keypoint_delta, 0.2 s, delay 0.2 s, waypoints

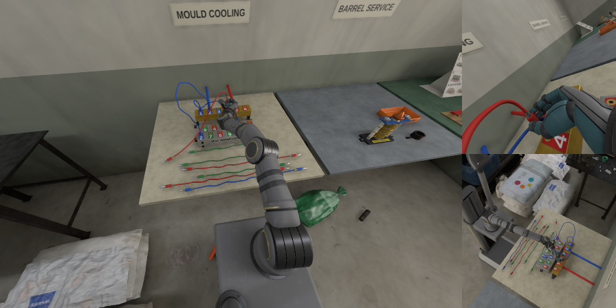R -19 513 802, -44 15 88, 90 10 43, 8, tips 10 27 104, 21 47 105, 6 48 105. Base. Head -9 52. Camera 674, 0 78 62, 100 0 0

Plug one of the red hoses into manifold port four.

R499506500508500504494498497t505525490i497490495m498489494 B500500500 E498498
